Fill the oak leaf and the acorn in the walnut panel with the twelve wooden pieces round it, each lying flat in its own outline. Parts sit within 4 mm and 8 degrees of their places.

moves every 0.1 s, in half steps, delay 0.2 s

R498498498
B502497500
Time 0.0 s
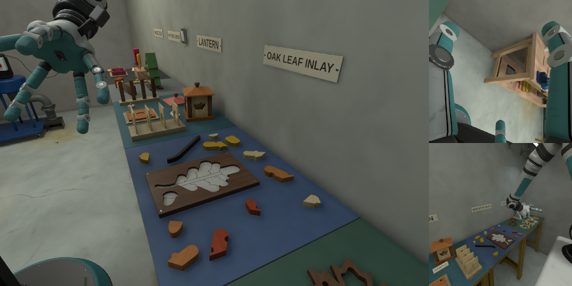C529 R436525337503551414401493493158t500410647i585472647m553573647r447573647l415472647e365419379

B506490500
B512481500
B519471499
B524462499
B528455499
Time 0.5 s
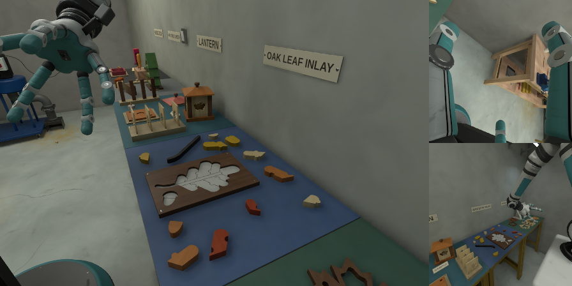C529 R441524334503551414401493492158t500410647i585472647m553573647r447573647l415472647e369419377

B532450499
B534447499
B535446499
B534446499
B533448499
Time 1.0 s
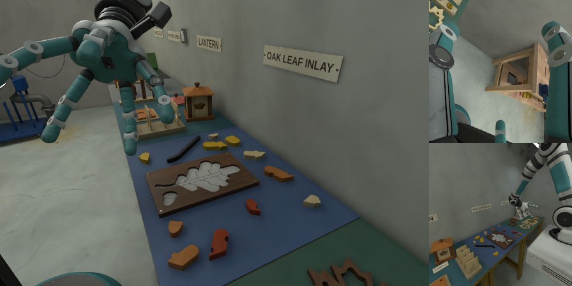C529 R465525318503551414400493493158t500410647i585472647m553573647r447573647l415472647e394419360

B530452499
B527458499
B523464500
B518472500
B512482500
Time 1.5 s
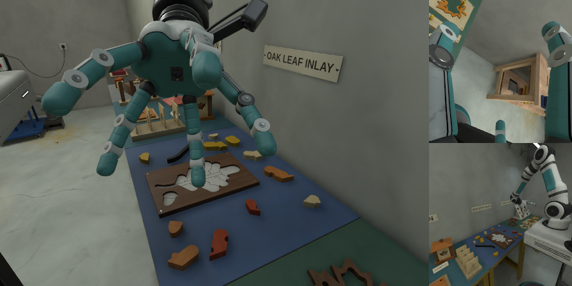C529 R494525298502551414400493493158t500410647i585472647m553573647r447573647l415472647e421419342

B506492500
hold
hold
hold
hold
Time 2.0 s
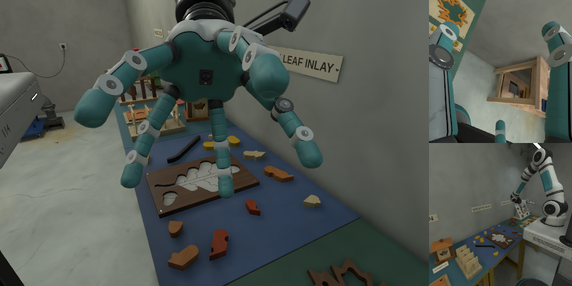C529 R501525294502551414400493493158t500410647i585472647m553573647r447573647l415472647e430419336

hold
Ri503499499l497499499
Ri511497495l489497495
Ri514496493l486496493
Ri521493486l479493486
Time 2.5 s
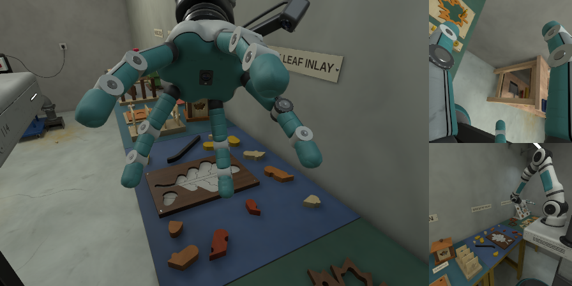C529 R501525294502551414400493493158t500410647i587472646m553573647r447573647l413472646e430419336

Ri517494488l483494488
hold
Ri507498494l493498494
hold
Rt500501500
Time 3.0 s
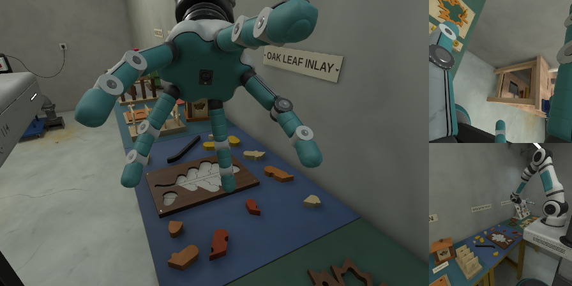C529 R501525294502551414400493493158t500410647i610464632m553573647r447573647l390464632e430419336

R496502500502502500500t500504500m498497500r502497500
R494506502506504500500t500507500m496494500r504494500
R490514505510506497500t500510500m494492500r506492500
R486522509516510497500t500511500m494491500r506491500
R483530515520514497500t500509500m494491500r506491500
R483536519524516495500t500506500m494491500r506491500
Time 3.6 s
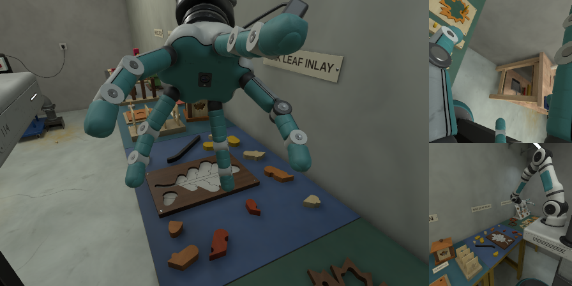C529 R500527295500554416400494496149t500417647i610464631m549567647r451567647l390464631e430419336

R481538521526518495500t500505500m493491500r507491500
R481536523526520493500t500505500m493491500r507491500
R481536523526520493500t500506500m493491500r507491500
R481534523526520493500t500507500m493491500r507491500
R483534525526522491500t500508500m493491500r507491500
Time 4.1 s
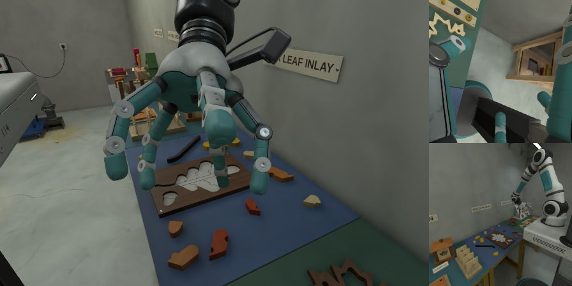C529 R495537301491571430401498511120t500429647i610464631m539554647r461554647l390464631e430419335

R485532525524522491500t500509500m493491500r507491500
R485530525524522491500t500509500m493491500r507491500
R487530527524524491500t500508500m493490500r507490500
R489530527521524489500t500508500m493490500r507490500
R489528527521524489500t500509500m493490500r507490500
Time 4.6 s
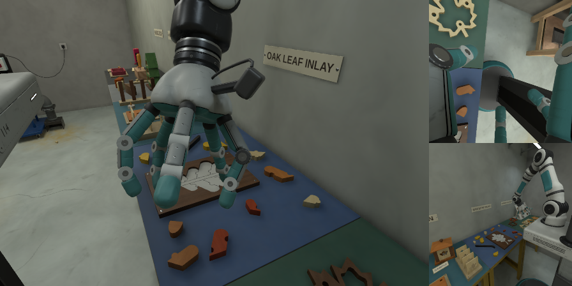C529 R491546308486584448404501528093t500440647i610464631m530542647r470542647l390464631e430419334

R489526527521524489500t500511500m493490500r507490500
R493526526519526489500t500511500m493491500r507491500
R493524524519526487500t500511499m496495499r504495499
R495524524517526487500t500511499m497496499r503496499
R495522524517528487500t500511500
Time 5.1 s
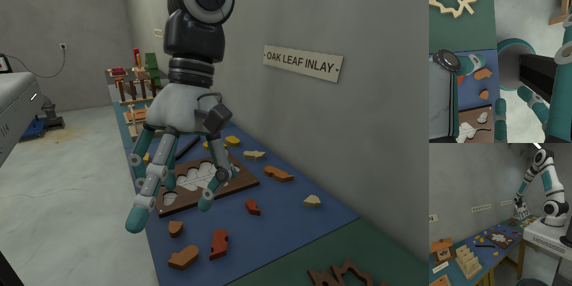C529 R489555316485594470414503550061t500454647i610464631m520528647r480528647l390464631e431419332

R497522524517528487500t500501500
R497520522515528487500t500506498i501500499m496493498r504493498l499500499
R499520520515528487500t500502500i502499498m500499500r500499500l498499498
R499518518513526489500t500504500
R501514514511522489500t500502501i503499497m502503501r498503501l497499497
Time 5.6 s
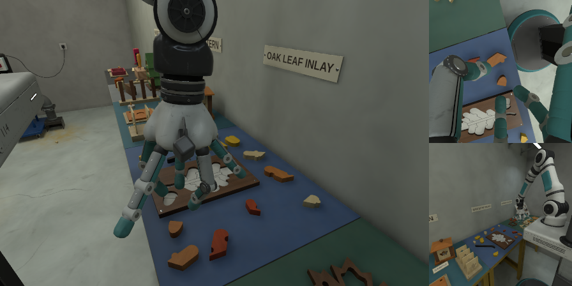C529 R488561324491599488430502571044t500466647i611464631m516523646r484523646l389464631e431419331

R501510510508516492500t500504499i502499498m498498499r502498499l498499498
R498506506506510496500t500499500m501501500r499501500
R498502504504506498500t500500501i502499498l498499498
Rt500500501r499502501
Ri501500499l499500499
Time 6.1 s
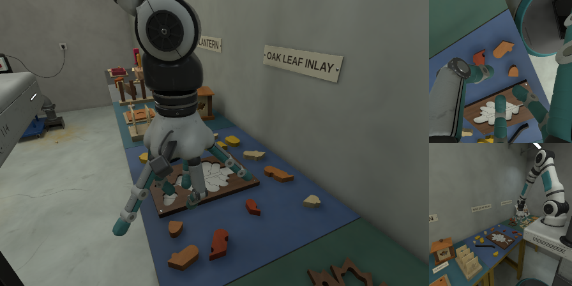C529 R489566329499600500447500585037t500472646i611464631m515521646r485521646l389464631e431419330

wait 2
Ri502500498
Ri502499498l498499498
R496498498
hold
Ri501500499l499500499
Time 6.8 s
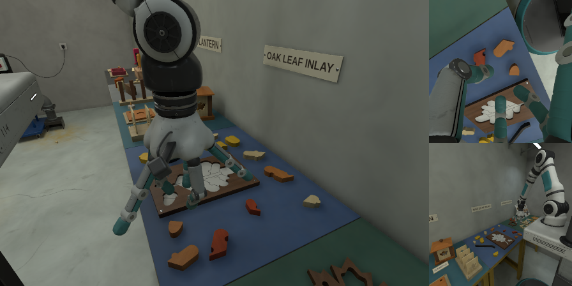C529 R489566329500600501448499585040t500472647i611464631m517522646r484523647l389464630e431419330

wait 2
R498500498
R498508498i502499498e500510500
R498524498l498499498e500524500
R498538500e502538500
R500548500i501500499e506544502
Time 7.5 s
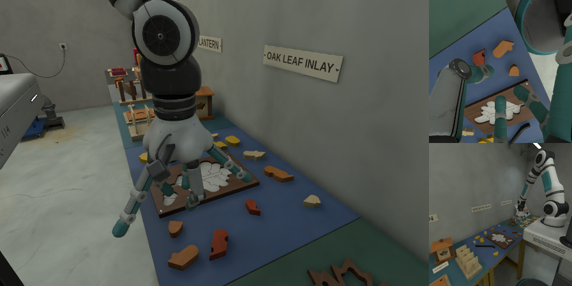C529 R488567329500600501448499585040t500472647i611464631m517522646r484523647l389464631e431420330

R500550498l499500499e506546500
R498546498e502544500
R498540498e498540500
R498538500i502499498e500540500
R498538500e498538500
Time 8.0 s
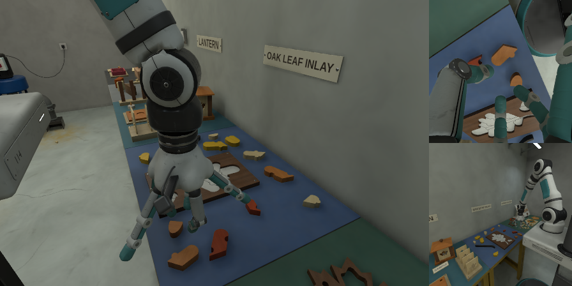C529 R488581329500600501448499585040t500472647i611464631m517522646r484523647l388464630e433432330

R500538498l498499498e498540500
R500538498i500500499e498542500
R498538498e496540500
R498530500l499500499e490538501
R498516500e490524501
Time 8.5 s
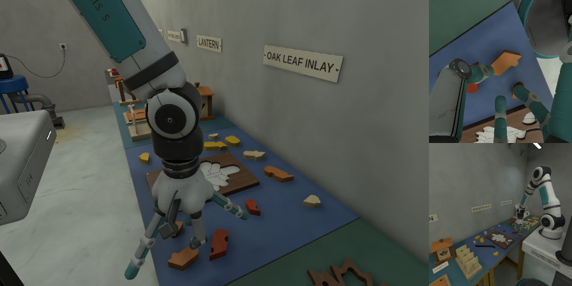C529 R488592329500600501448499585040t500472647i612464630m517522646r484523647l387463629e432443330

Ri500500501
hold
Ri500500501
Rl498499498
hold
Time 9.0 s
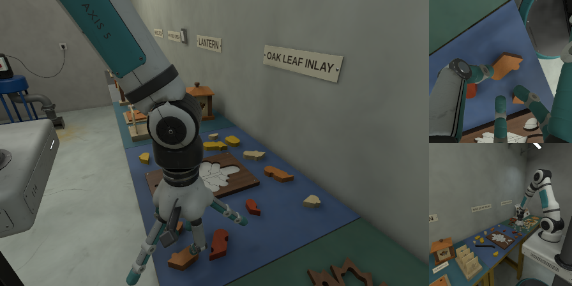C529 R488595329500600501448499585040t500472647i613463629m517522646r484523647l389464631e431448330

R500512496i501500499
R502532496498500500500l500500499
R504540496
R502536498
R500526498i502499498l497499497
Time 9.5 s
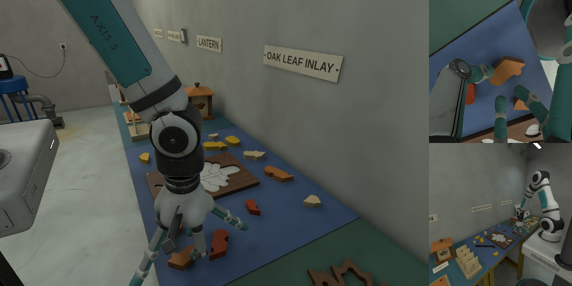C529 R489600329500600500448500585040t500472647i611464631m517522646r484523647l388464630e434450330

R498518498l496499496
R498510498l496499496
Rl496499496
hold
Rt500502500m499500501r501498500l497499497
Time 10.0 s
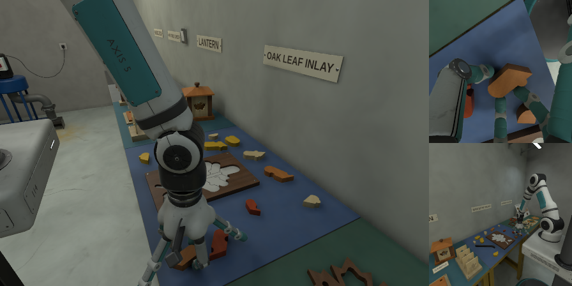C529 R489605328500600500448500585040t500472647i613463629m517522646r484523647l390464632e440453329

Rt500505500m497497501r503496500
R498500500t500505500m497497500r503496500
Rt500505500m497495500r503496500
Rt500505500m497495500r503496500
Rt500505500m497495500r503495500
Rt500500499m496495500r500499500
